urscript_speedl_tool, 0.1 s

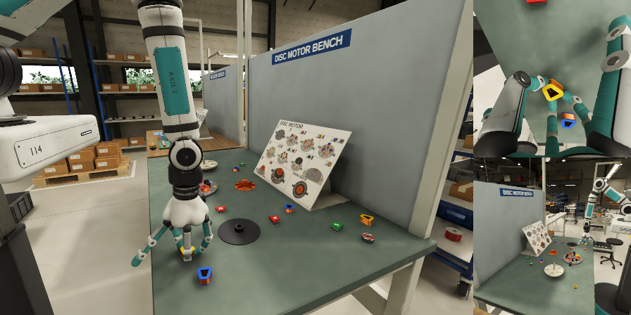R -130 371 447, -6 100 -2, 77 3 -64, 32, tips 0 -24 146, 110 -36 132, 14 20 146, -14 19 147, -111 -36 131. Base. Camera 389, 0 28 96, 100 1 0

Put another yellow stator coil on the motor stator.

speedl(in_tool([-0.001, -0.001, -0.005, 0.00, 0.00, 0.00]), a=5)
rq_move(230)
set_thumb([0.000, 0.000, 0.000])
set_index([-0.026, 0.010, 0.022])
set_middle([0.000, 0.000, 0.000])
set_ring([0.000, 0.000, 0.000])
set_little([0.015, 0.008, 0.014])
set_base([0.000, 0.000, 0.00])
